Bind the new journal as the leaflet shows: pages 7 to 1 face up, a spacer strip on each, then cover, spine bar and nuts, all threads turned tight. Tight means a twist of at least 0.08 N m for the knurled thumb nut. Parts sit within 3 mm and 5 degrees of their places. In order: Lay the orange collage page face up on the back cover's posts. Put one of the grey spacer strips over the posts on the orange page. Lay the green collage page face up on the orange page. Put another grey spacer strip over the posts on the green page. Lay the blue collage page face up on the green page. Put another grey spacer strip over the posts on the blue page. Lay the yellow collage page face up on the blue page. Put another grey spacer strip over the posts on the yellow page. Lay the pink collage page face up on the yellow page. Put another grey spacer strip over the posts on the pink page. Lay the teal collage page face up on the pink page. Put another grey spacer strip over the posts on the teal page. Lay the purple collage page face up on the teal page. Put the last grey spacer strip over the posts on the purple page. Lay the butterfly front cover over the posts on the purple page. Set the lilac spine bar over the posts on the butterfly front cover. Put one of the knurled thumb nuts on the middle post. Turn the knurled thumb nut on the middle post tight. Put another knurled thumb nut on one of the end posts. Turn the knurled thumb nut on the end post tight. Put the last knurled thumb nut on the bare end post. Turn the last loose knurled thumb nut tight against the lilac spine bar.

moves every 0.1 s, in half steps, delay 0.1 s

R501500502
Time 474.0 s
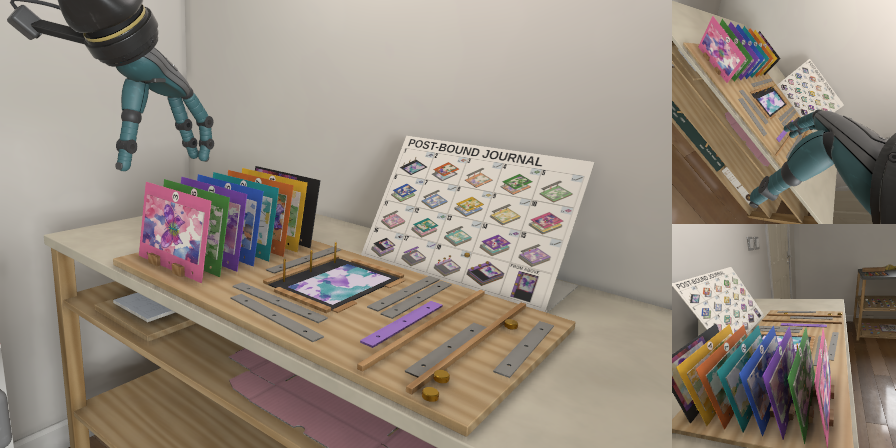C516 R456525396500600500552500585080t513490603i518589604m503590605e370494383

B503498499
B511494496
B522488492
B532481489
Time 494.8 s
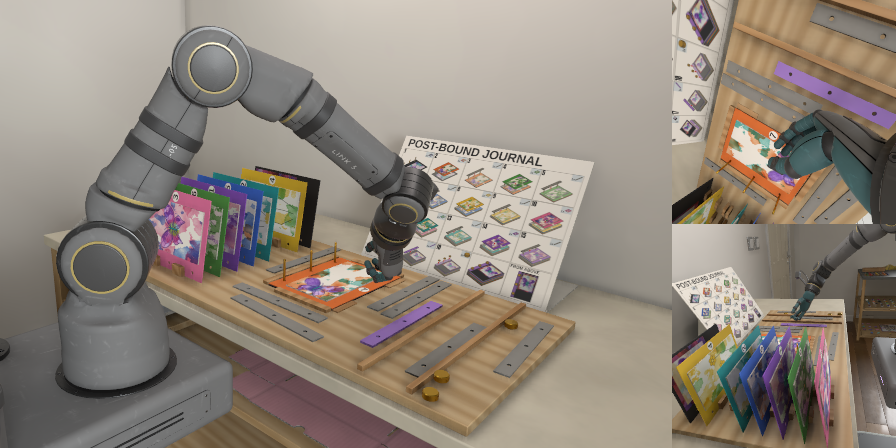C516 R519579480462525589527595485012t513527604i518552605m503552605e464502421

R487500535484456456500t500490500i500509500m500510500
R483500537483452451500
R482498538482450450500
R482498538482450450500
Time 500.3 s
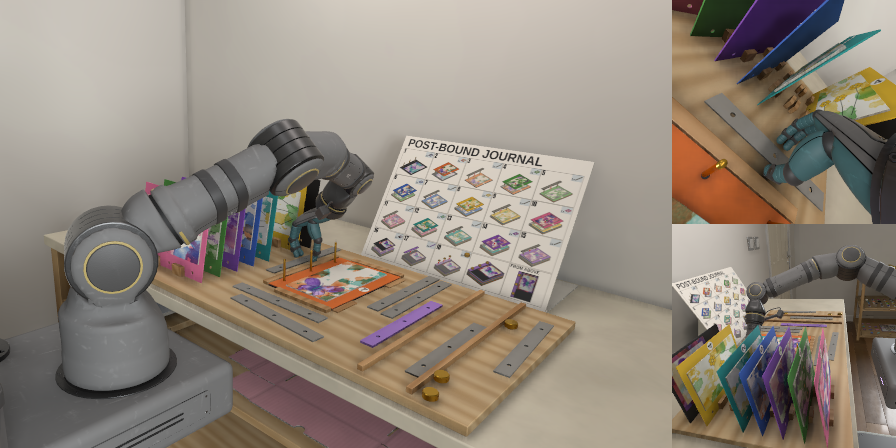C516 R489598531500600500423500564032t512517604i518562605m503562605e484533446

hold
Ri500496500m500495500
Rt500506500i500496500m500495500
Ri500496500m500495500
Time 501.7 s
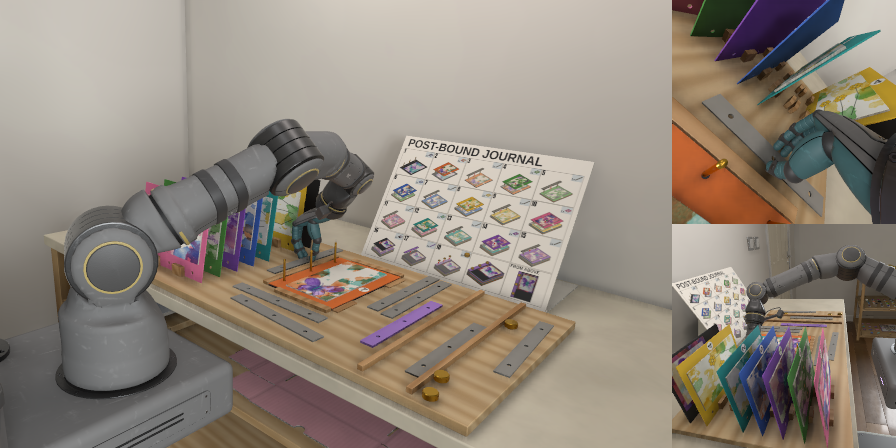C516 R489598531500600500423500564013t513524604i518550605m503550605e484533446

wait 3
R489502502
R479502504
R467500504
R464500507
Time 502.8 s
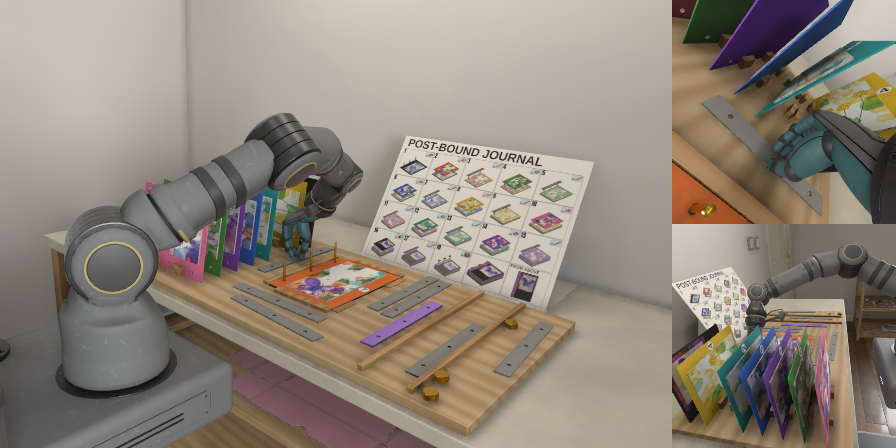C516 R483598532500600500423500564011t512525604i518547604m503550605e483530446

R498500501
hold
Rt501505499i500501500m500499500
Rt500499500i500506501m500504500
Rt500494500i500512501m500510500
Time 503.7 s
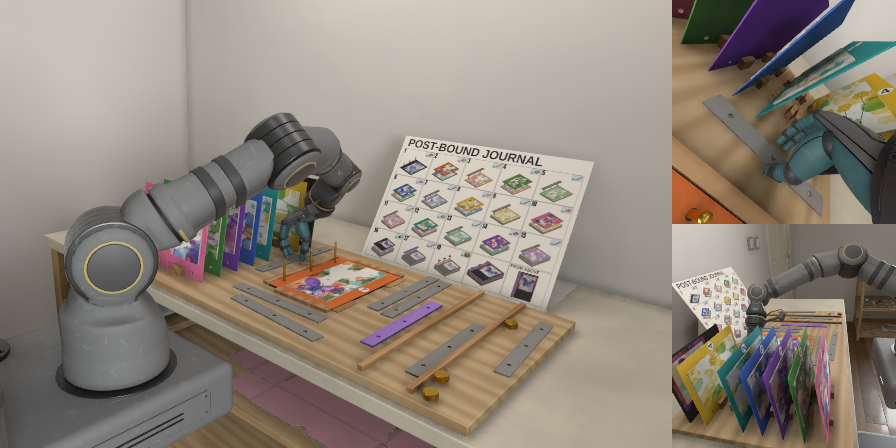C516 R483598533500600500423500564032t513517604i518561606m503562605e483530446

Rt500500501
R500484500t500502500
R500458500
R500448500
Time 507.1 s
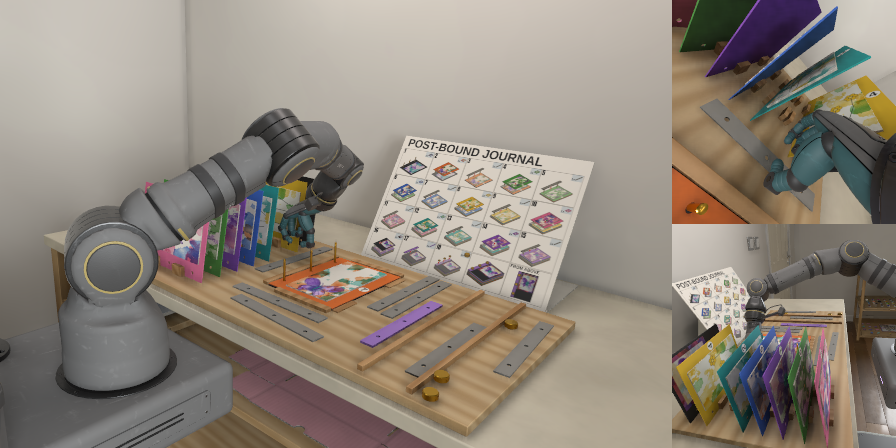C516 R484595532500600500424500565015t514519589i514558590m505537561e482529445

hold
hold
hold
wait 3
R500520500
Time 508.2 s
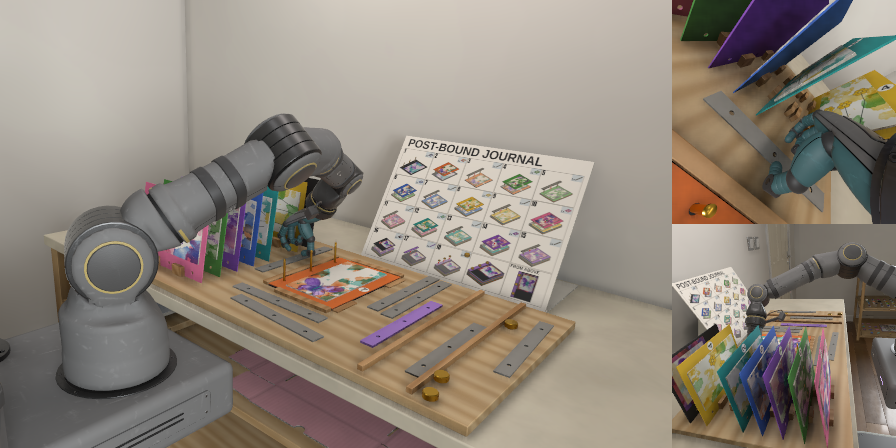C516 R484600532500600500424500565020t514517590i514562591m505537562e483531446

R500510500
hold
hold
R502500499
hold
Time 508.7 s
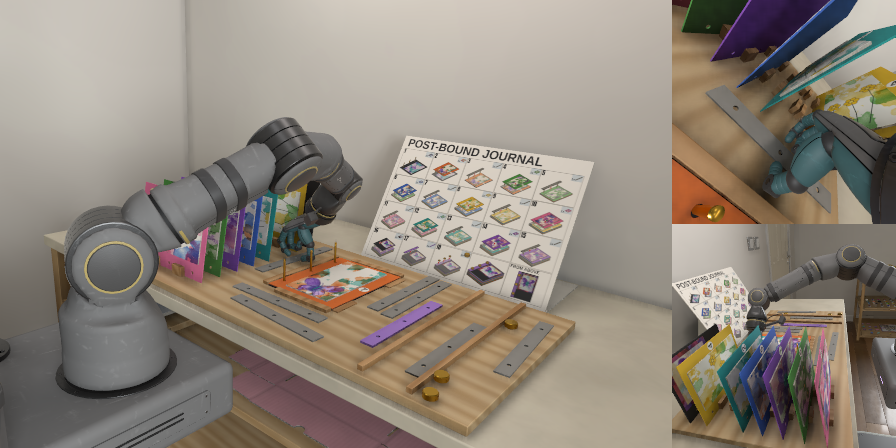C516 R484602533500600500424500565020t514517590i514562591m505537562e483532446

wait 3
Ri500501501
hold
hold
R500502500
R500504500
hold
hold
Ri499501501
hold
hold
Rt500503500i500497501
R502500499t501509500i501491500
Rt500504500i500498500
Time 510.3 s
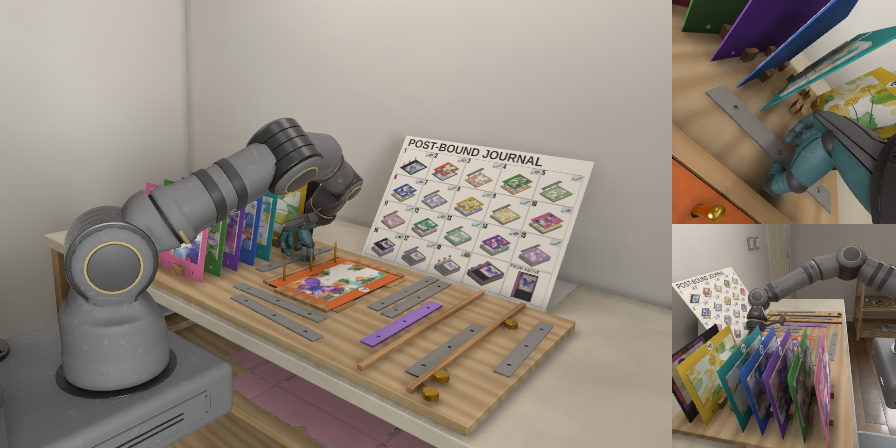C516 R483602533500600500424500565018t514518590i514561591m505537562e483532446

Rt500507498i501492497m500500498
Rt500507497i501493497m500500497
hold
Rt501507497i501493497m500500497
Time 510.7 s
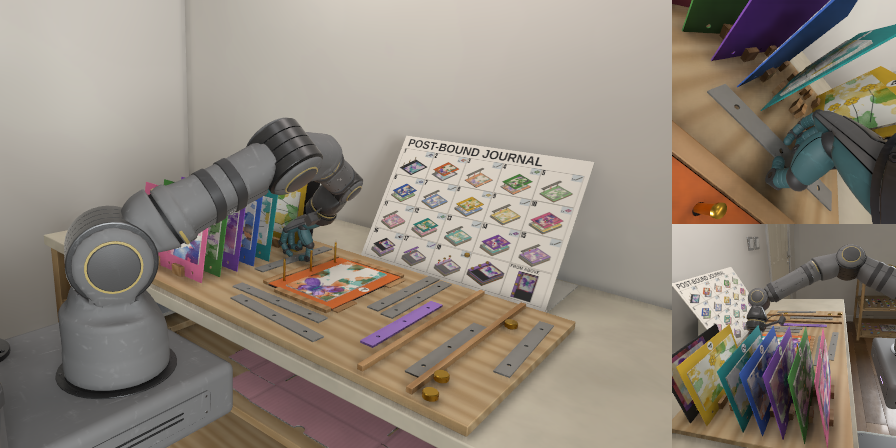C516 R484602532500600500424500565010t514523590i514556590m505537560e483532446

Rt501509497i501491497
Ri502490497m500500498
Rt501510496i502489496
Rt501512495i502489495m500500499
Ri502488495m500500499
R500500500t501513494i502487494
R500498500
R500496500t502514493i503486493m500500499
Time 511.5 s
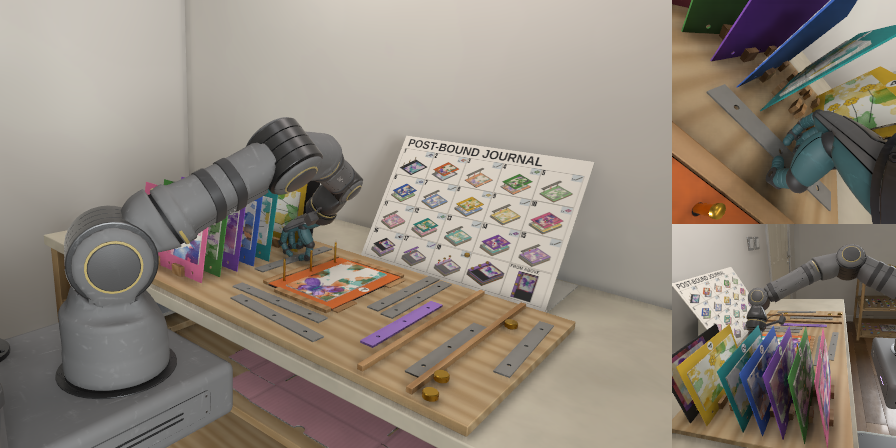C516 R484602532500600500424500565010t514524590i515556591m505537556e483532446

hold
Rt502516493i503485493
hold
Rt501517492i500485492m500501499
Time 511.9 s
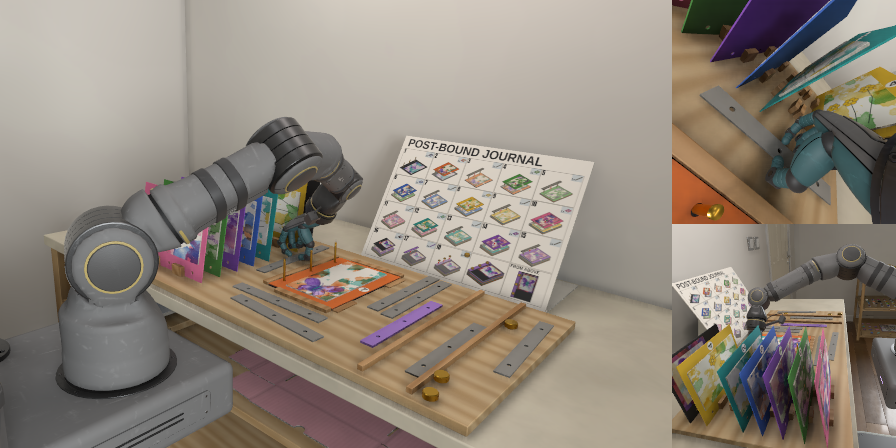C516 R484602533500600500424500565009t515524591i517555591m505537556e483532446

Rt502517491i499484491
hold
Rt503518490i502483490m500500499
hold
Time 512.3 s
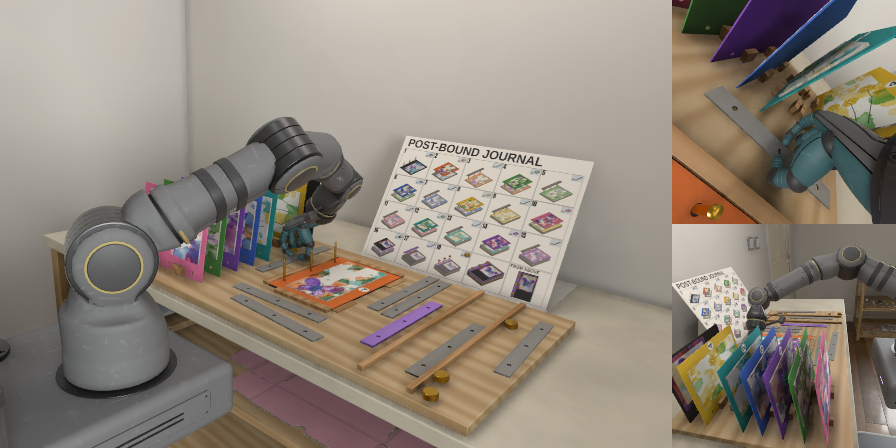C516 R484602533500600500424500565010t514524591i515555592m505538555e483532446

Rt502520489i503482489m500500499
Rm499496500
hold
hold
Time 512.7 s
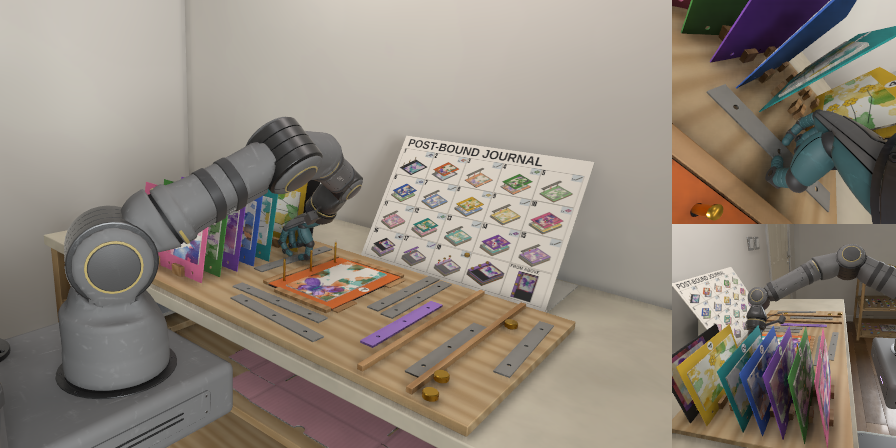C516 R484601533500600500424500565009t515524591i516555592m505537554e483532446

hold
hold
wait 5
R502492499
R501482497
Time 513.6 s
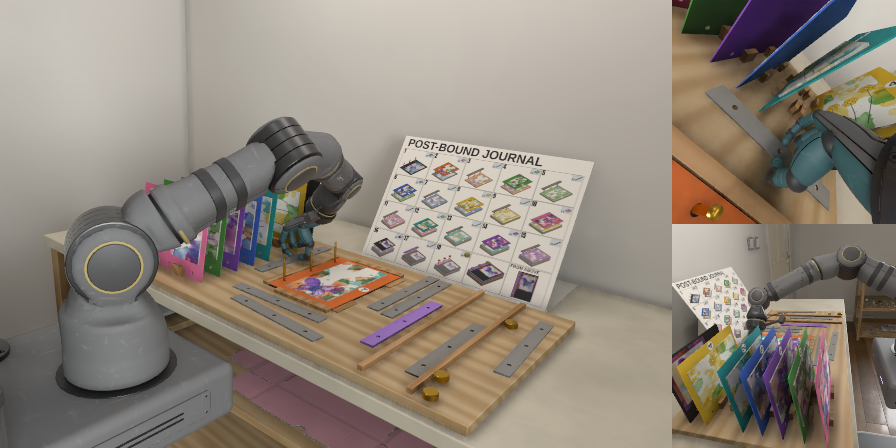C516 R484601533500600500424500565008t515524591i516555592m504534554e483532446

R500468500
R499458498
R500436500
R500422500
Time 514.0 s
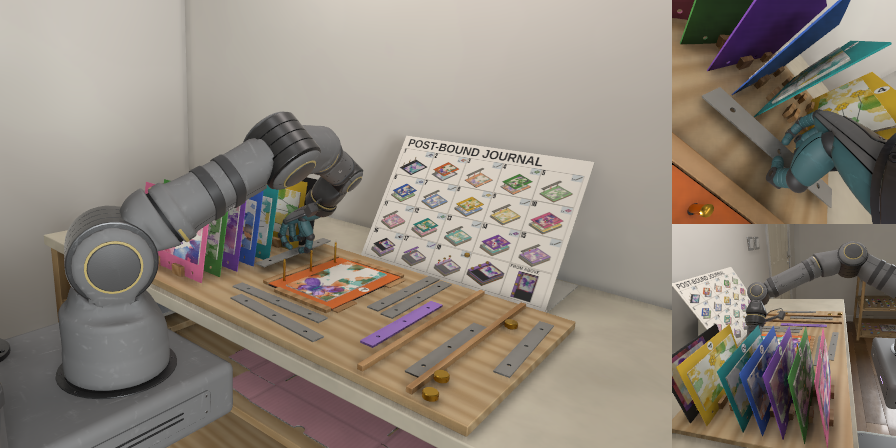C516 R484597532500600500424500565008t514524591i516555592m504534554e483530446

R500434500
hold
hold
R502494499
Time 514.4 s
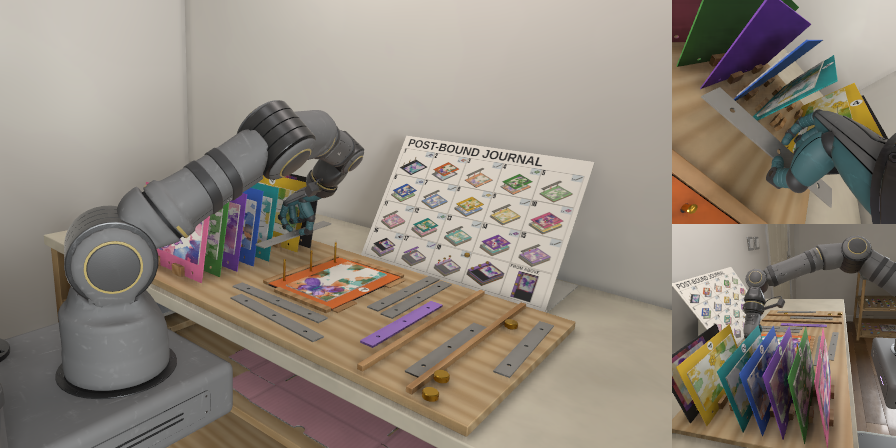C516 R484587533500600500424500565008t514524591i516555592m504534554e481526445

hold
hold
hold
R527490464497502499500
R554480429
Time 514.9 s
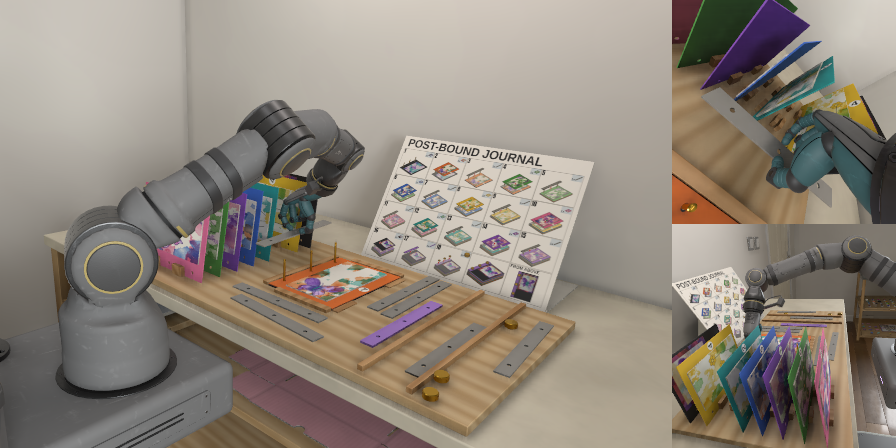C516 R484587532500600500424500565008t514524591i516555592m504534554e481526445

R578470400494504499500
R585472391494504499500
R581496396493504500500
R570520410493502500500
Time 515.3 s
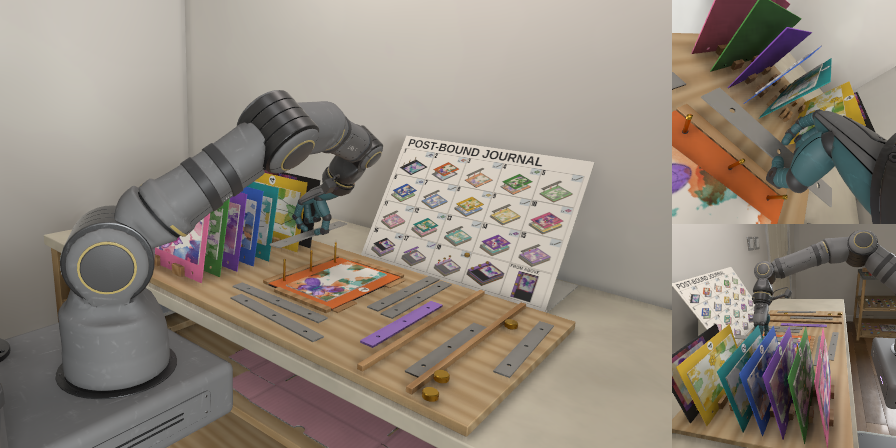C516 R494583520501600498425502566008t514524591i516555592m504534554e482522436

R548526438
hold
R509508487
R502502496499500498500
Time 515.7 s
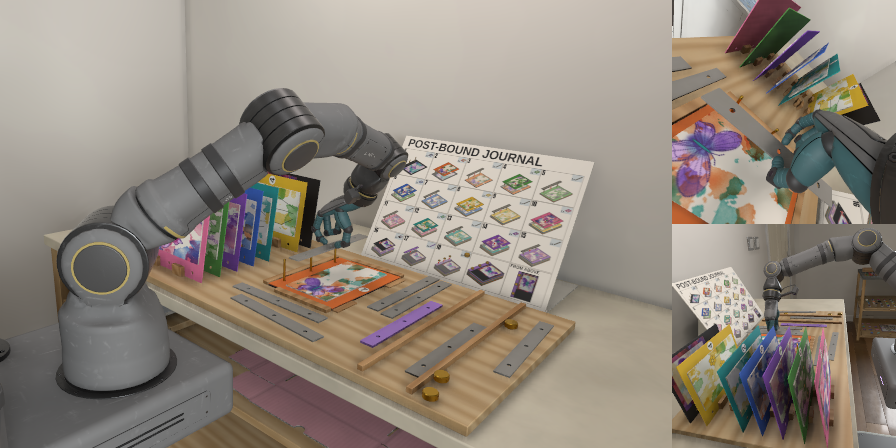C516 R502586508501600495426504567008t514524591i516555592m504534554e484522430

hold
hold
hold
hold
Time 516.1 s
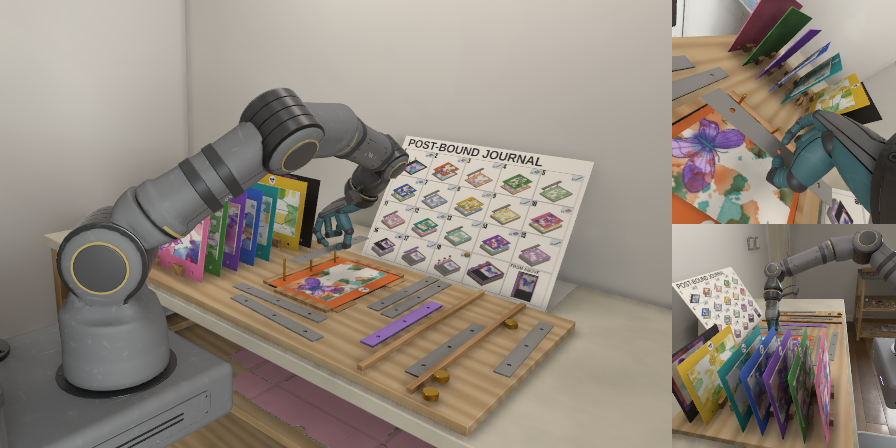C516 R503587507501600495426504567008t514524591i516555592m504534554e484521430

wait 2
R474504515502500503500
R450508525504502507500
R441512531504502507500
R451510527
R470508517502500503500
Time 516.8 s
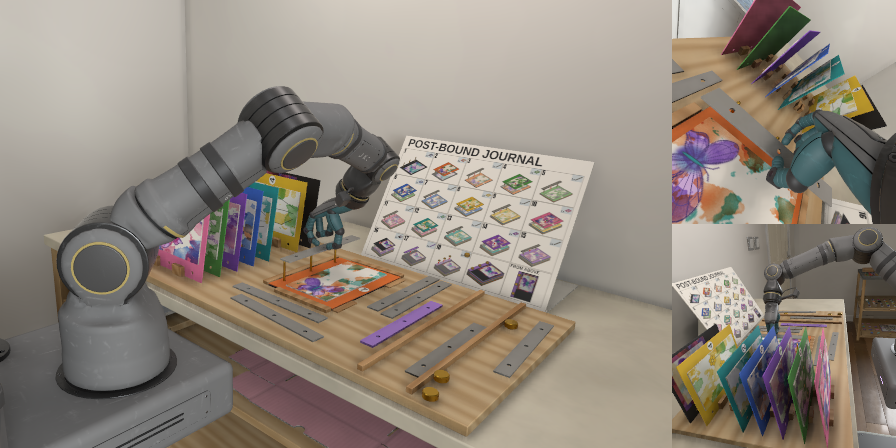C516 R497588511499600496426502568008t514524591i516555592m504534554e483521430

hold
R495506503
R498508501
R498508501e507506496
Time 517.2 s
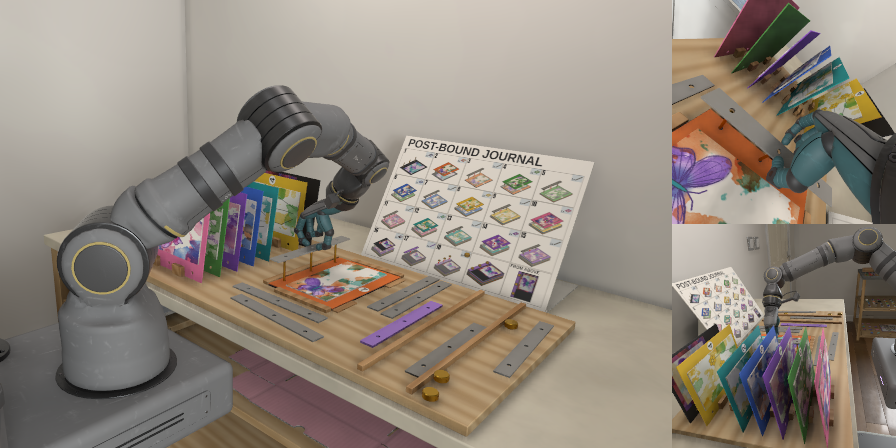C516 R493589513498600497426500568008t514524591i516555592m504534554e483521431

R498506501
R498504501
R500504500
hold
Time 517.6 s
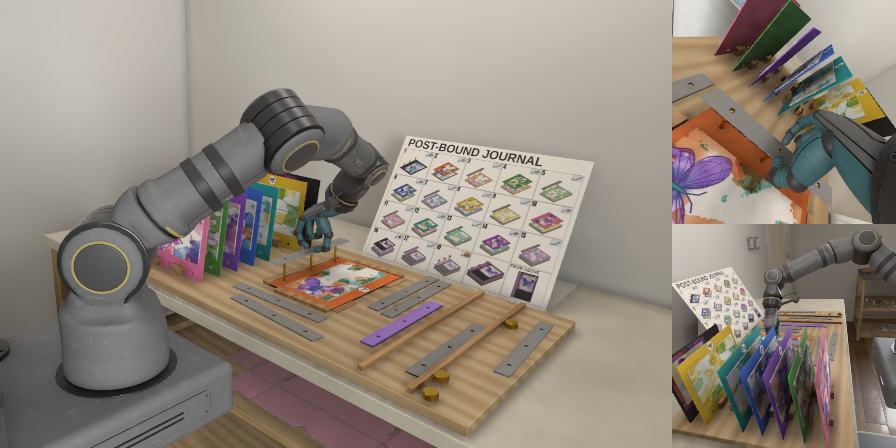C516 R493590513497600497426500568008t514524591i516555592m504534554e484522431

hold
hold
R500514500
R500528500
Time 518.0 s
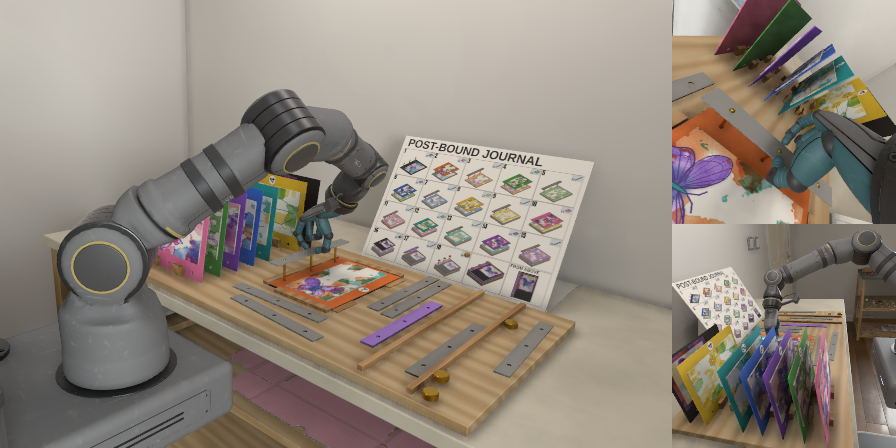C516 R493591513497600497426500568008t514524591i516555592m504534554e484522431

R500538500
R500540500
R500536500
R502528499
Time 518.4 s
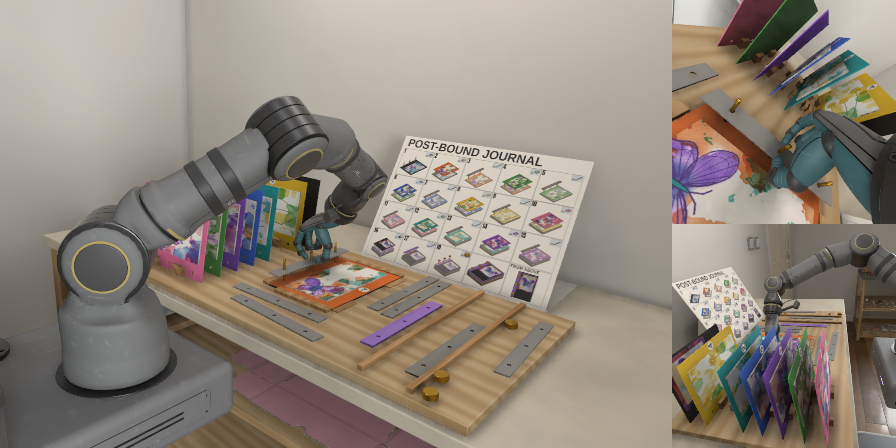C516 R493596513497600497426500567008t514524591i516555592m504534554e485524431

R502518499
hold
hold
R500500500
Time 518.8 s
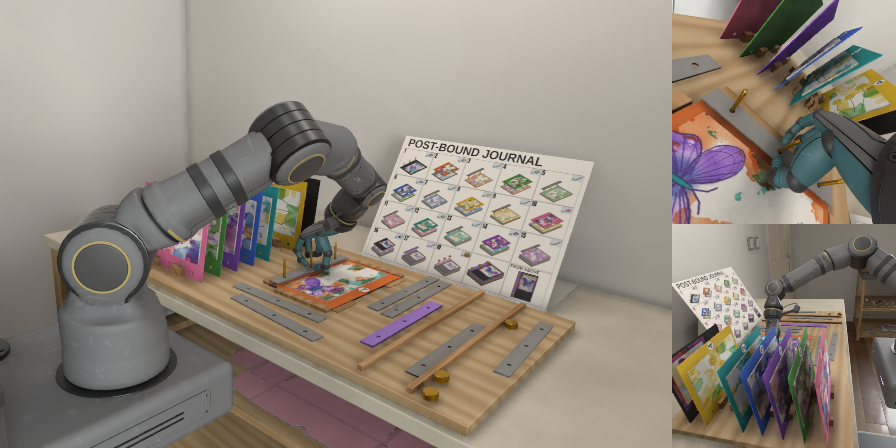C516 R493599513497600497426500567008t514524591i516555592m504534554e486525432

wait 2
Rt501511495i501490495
Rt500500499i500499500
Rt500499500i500501500
Rt500498500i500502500
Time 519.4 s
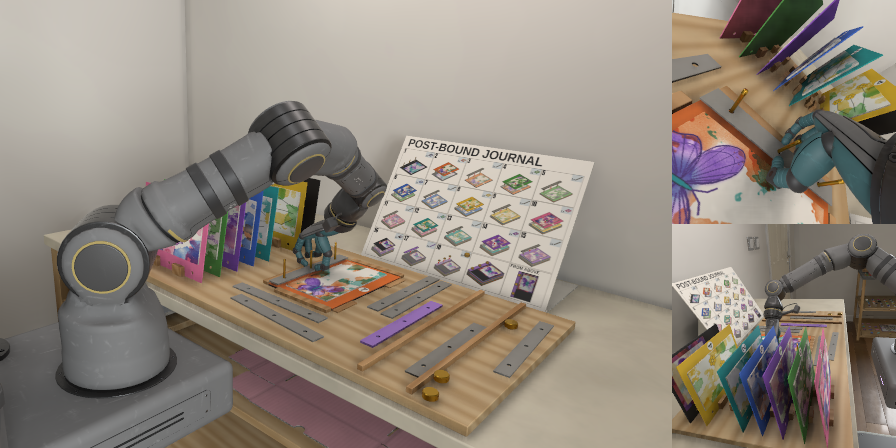C516 R493599513497600497426500568008t514524591i516555592m504534554e486525432

Rt500497501i500503500
Rt500495500i499504500m501501503
Ri498503500m501501504
Rt500498499m501501505
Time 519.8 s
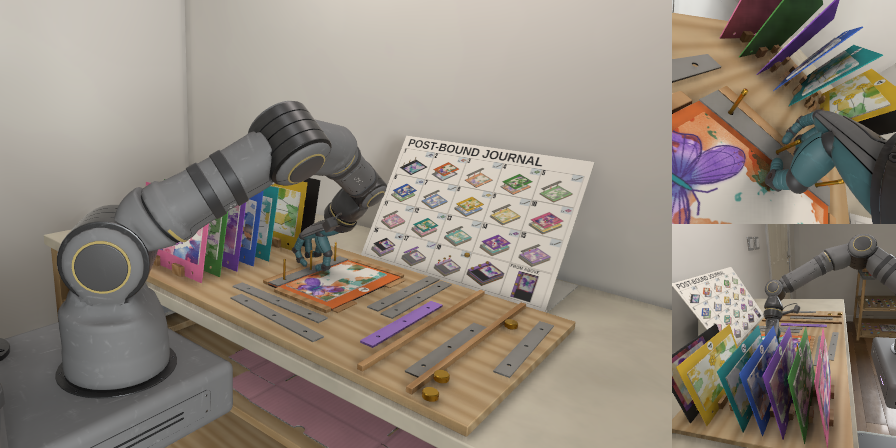C516 R493599513498600497426500568013t514521592i516558592m504534555e486525432

Rm500501504
Rm500502504
R500492500
R500476500m500501502
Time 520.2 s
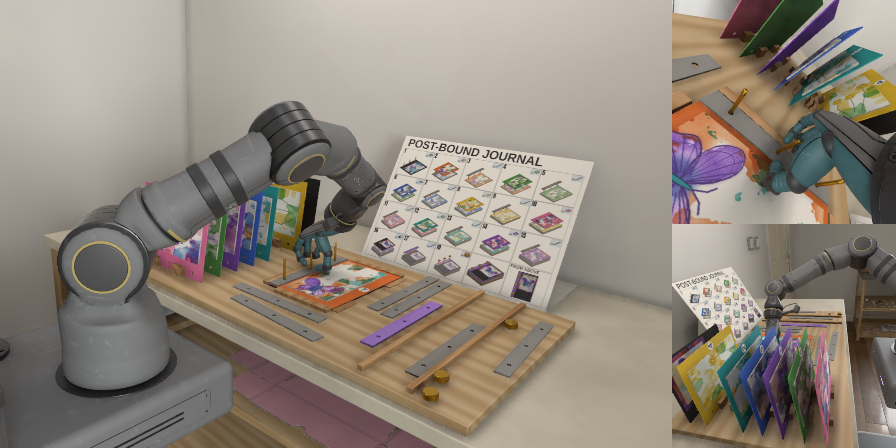C516 R493599513498600497426500568016t514519591i514560592m505535560e486525432

R500454500
R502428499
R501406497
R499390498
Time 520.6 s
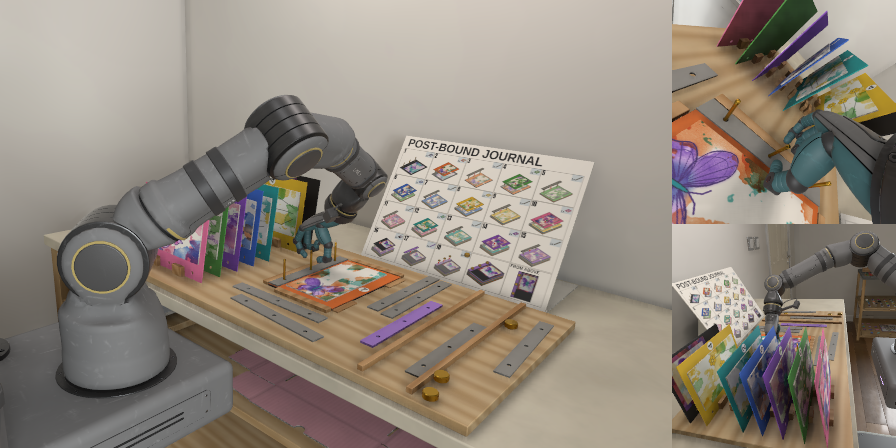C516 R493594513498600497426500568017t514519591i514560592m505536562e485523431

R499402498
R500436500500500500500
hold
hold
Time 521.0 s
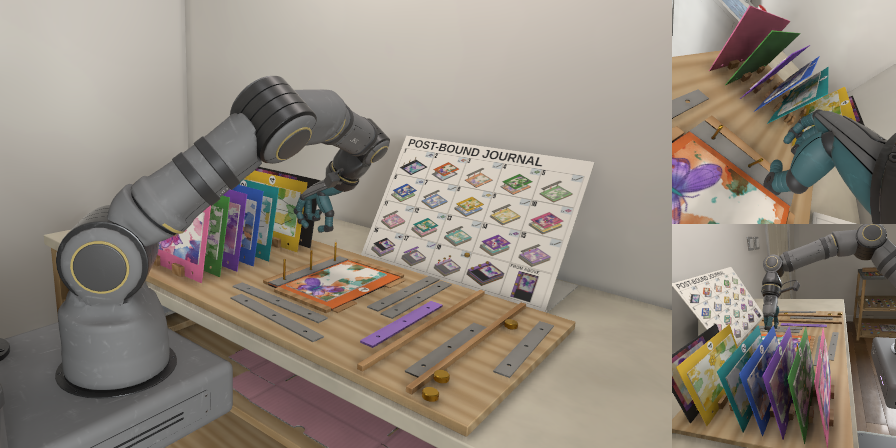C516 R493578513498600497426500568017t514519591i514560592m505536562e481518430

R500496500
hold
hold
Rt500498503i499504504m500500504
Rt500491510i499512511m499501517
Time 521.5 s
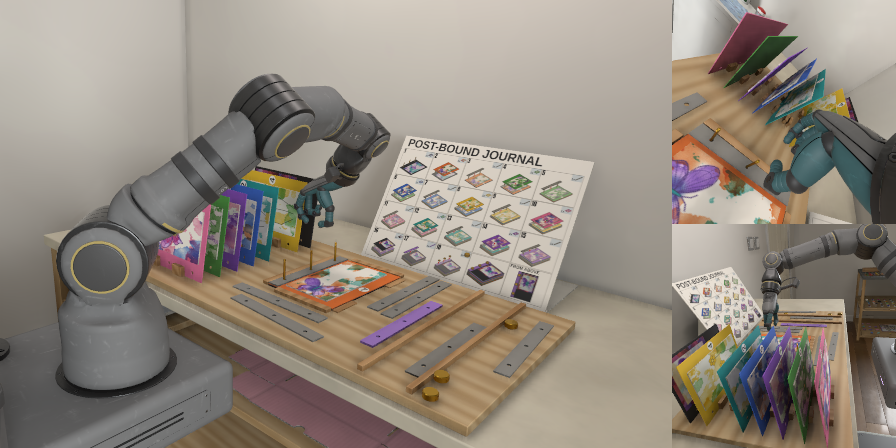C516 R493577513498600497426500568017t514519591i514560592m505536562e481517430

Rt501479513i502522512m498519535
Rt501476509i503521507m499547537
Rt500481503i504516501m499545524
Rt498491499m500534507
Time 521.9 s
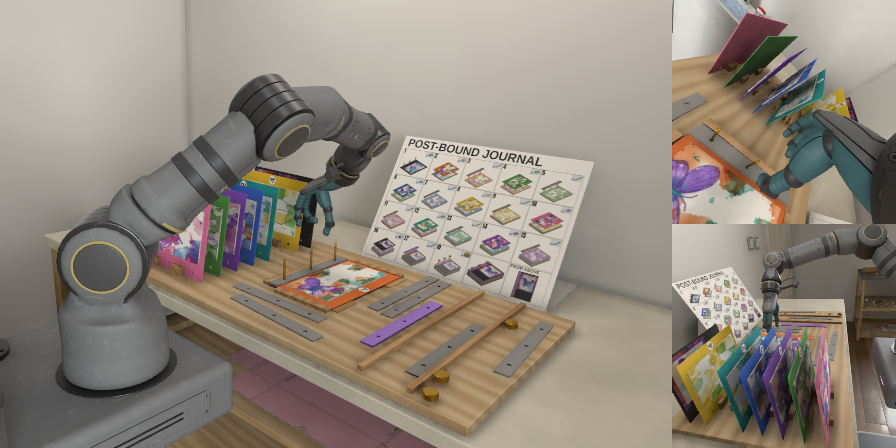C516 R493577513498600497426500568055t515500604i515582605m504554598e481517430

Rt498496499m500516500
hold
hold
Rt500499500
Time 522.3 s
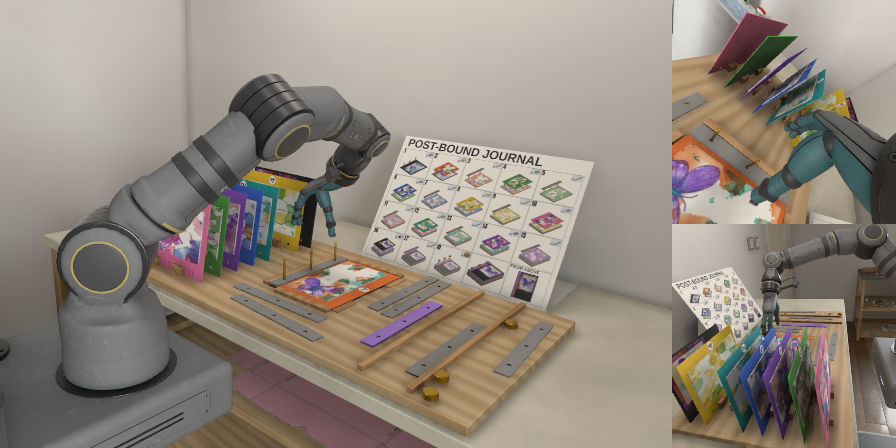C516 R493577513498600497426500568080t513490603i517590604m503589606e481517430

hold
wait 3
R500500500e488492508
Re478482517
Re466474524
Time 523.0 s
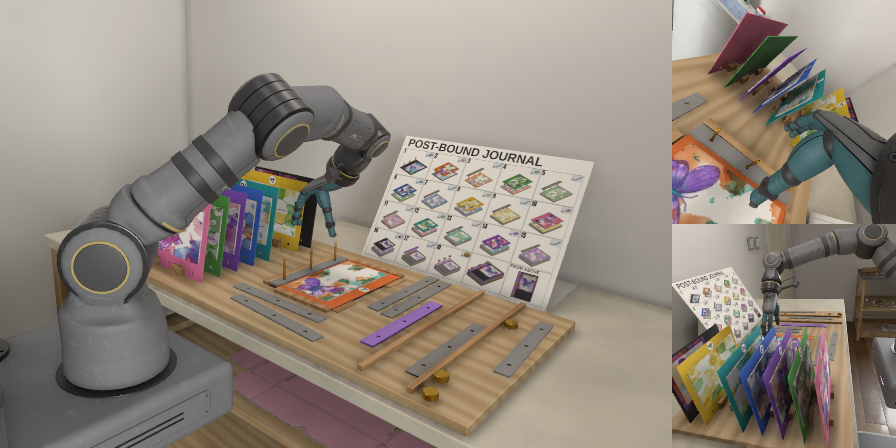C516 R493577513498600497426500568080t513489603i517590604m503589605e480517430

Re463474528
Re462476529
Rt500501500i500496501m500499500e462478529
R492484495500516504500t500506501i500489501m500494500
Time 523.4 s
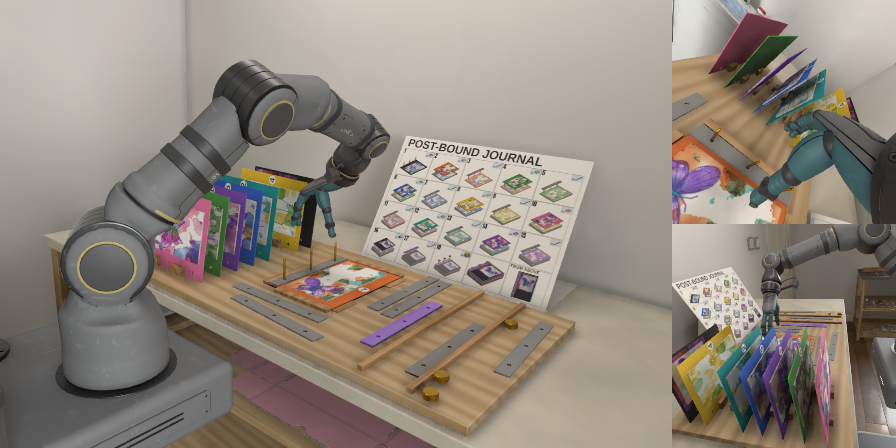C516 R493577513498600497426500568080t513489603i517589604m503589605e475513434

R478464488498536511500t500511501i500485501m500488500
R463450483496556517500t500515501i500487500m500488500
R455442481496564519500t500513500i500488500m500488500
R449444483495568522500t500512500i500488500m500488500
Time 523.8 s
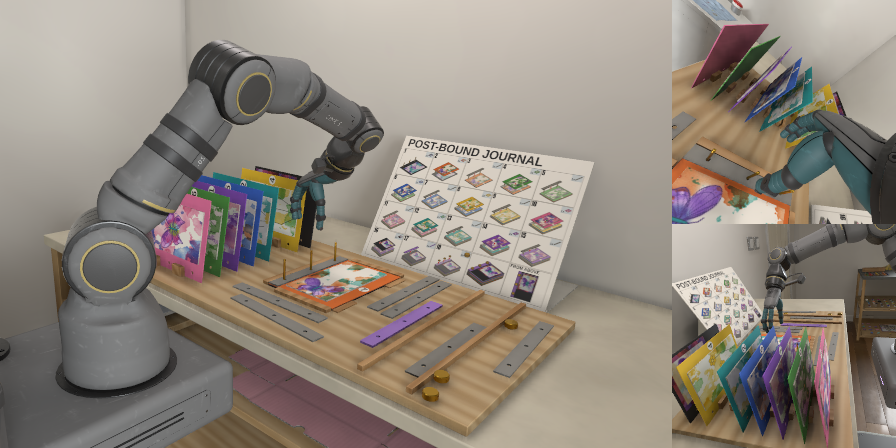C516 R489572511491600497441497581060t513502605i517573605m503577605e468507433

R445444485496570524500t500512500i500488500m500488500
R440448488496570524500t500512500i500488500m500488500
R435450492495570522500t500511500i500495500m500488500
R430456498495570522500t500510500i500495500m500494500
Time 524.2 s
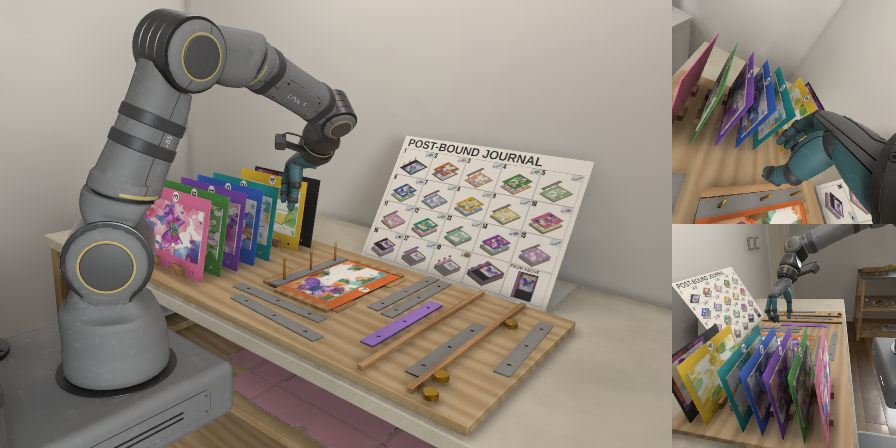C516 R479563509479598501477494597031t513517605i517558605m503562606e453498426

R423460502495570522500t500503500i500496500m500494500
R412466511496568524500t500504500
R404470517496568524500t501506498i500496499m500496499
R395476525496568524500t500500499i501500500m500499500
